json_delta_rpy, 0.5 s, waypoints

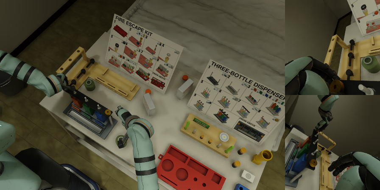R 489 -239 271, 8 15 -99, 46 87 17, 47, tips 13 10 105, 20 69 106, 5 70 105. L 505 123 186, 1 -1 -100, -71 -70 0, 19, tips 13 -22 104, 20 -53 105, 6 -54 105. Base. Camera 237 -497 1192, 38 25 -89, 54 -84 0

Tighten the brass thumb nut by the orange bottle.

{"right": {"position": {"x": 12.4, "y": 76.5, "z": -13.2}, "rotation": {"roll": -5.5, "pitch": 3.0, "yaw": 36.9}, "grip": 0.59, "thumb": {"thumb_x": 0.1, "thumb_y": -0.6, "thumb_z": 0.0}, "index": {"index_x": 0.0, "index_y": 0.4, "index_z": 0.0}, "middle": {"middle_x": 0.0, "middle_y": 0.5, "middle_z": 0.0}}, "left": {"position": {"x": 0.1, "y": 0.0, "z": -0.1}, "rotation": {"roll": 0.6, "pitch": -0.1, "yaw": 0.0}, "grip": 0.06, "thumb": {"thumb_x": 0.5, "thumb_y": -13.3, "thumb_z": -3.7}, "index": {"index_x": -1.2, "index_y": 7.5, "index_z": -2.1}, "middle": {"middle_x": -0.4, "middle_y": 7.6, "middle_z": -2.6}}, "base": {"forward": -0.1, "left": 0.7, "turn_left": 0.0}}
